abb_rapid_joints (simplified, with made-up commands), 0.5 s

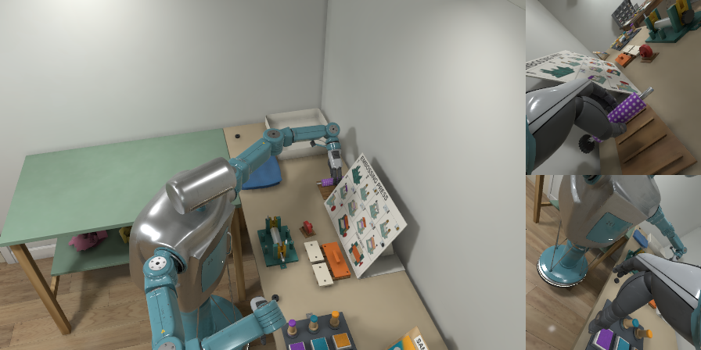R joints 106 55 -73 99 130 -99 -72, 444 -230 177, 0 0 -100, -57 82 0, 96, tips 15 -12 123, 24 106 124, 7 106 126. L joints 100 84 -91 46 142 -90 -96, 437 610 75, 11 -16 -98, -56 80 -19, 27, tips 15 -26 124, 23 -67 125, 7 -68 125. Torso joints 175. Base. Camera 789 -906 1423, -32 69 -65, 92 40 -3
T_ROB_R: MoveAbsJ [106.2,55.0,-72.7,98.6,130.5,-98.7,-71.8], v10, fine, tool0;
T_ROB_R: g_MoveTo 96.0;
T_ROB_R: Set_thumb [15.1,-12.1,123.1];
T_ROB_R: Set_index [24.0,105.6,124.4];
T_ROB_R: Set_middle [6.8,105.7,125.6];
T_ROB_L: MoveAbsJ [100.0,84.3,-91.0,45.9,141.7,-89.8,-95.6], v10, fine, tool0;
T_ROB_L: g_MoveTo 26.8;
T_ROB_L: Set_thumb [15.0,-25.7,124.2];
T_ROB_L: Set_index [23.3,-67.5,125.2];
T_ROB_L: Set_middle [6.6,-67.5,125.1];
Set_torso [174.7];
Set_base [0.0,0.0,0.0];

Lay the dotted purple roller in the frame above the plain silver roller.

T_ROB_R: MoveAbsJ [106.2,55.0,-72.7,98.6,130.5,-98.7,-71.9], v10, fine, tool0;
T_ROB_R: Set_thumb [15.3,-11.8,123.2];
T_ROB_R: Set_index [24.3,106.2,124.4];
T_ROB_R: Set_middle [6.4,105.3,125.5];
T_ROB_L: MoveAbsJ [113.4,94.5,-74.8,70.3,117.6,-94.9,-60.1], v300, fine, tool0;
T_ROB_L: g_MoveTo 12.3;
T_ROB_L: Set_thumb [17.2,-50.9,116.1];
T_ROB_L: Set_index [21.8,-54.1,121.3];
T_ROB_L: Set_middle [5.4,-54.2,120.3];
